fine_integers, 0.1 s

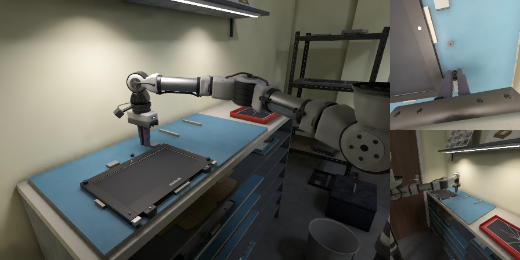R 895 -14 46, 0 0 -100, 100 -7 0, 11. Base. Camera 345 513 376, 49 -79 -36, -85 -52 -2
89451,-1381,4589,22977,21407,65,1142,0,0,0

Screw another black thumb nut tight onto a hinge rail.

88222,-2560,6189,18586,25324,67,10,-3,-14,-3
